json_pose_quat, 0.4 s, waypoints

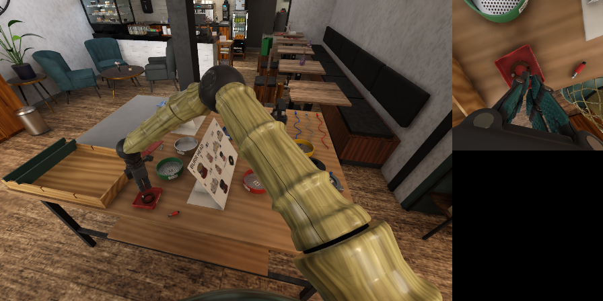R 785 189 120, 1 1 -100, -91 -42 -1, 8. Base. Head -16 40. Camera 133 -24 818, 74 -21 -64, -27 -96 0
{"arm": {"position": [0.785, 0.189, 0.120], "rotation": [0.007, -0.842, 0.539, -0.003], "gripper": 0.008}, "base": [0.000, 0.000, 0.000], "head": [-0.278, 0.698]}

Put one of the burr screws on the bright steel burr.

{"arm": {"position": [0.773, 0.126, 0.267], "rotation": [0.002, -0.780, 0.625, -0.002], "gripper": 0.000}, "head": [-0.277, 0.697]}
